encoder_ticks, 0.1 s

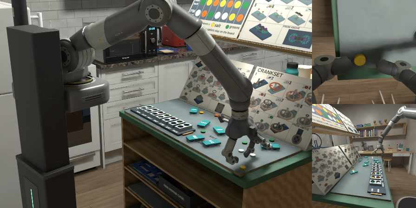R joints 72 57 22 88 -32 39 -44, 435 -508 49, 14 -1 -99, 98 -14 14, 35, tips 0 -30 158, 30 124 157, 0 28 160, -30 122 159. Torso joints 917. Base. Camera -692 -1242 702, 65 69 -32, 73 -69 0
2863,2699,2298,3054,1685,2492,1550,35,0,-30,158,30,124,157,0,28,160,-30,122,159,917,0,0,2048

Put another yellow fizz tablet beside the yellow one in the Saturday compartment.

2869,2715,2295,3033,1683,2493,1539,35,0,-31,159,30,125,157,0,28,160,-30,125,156,917,0,0,2048
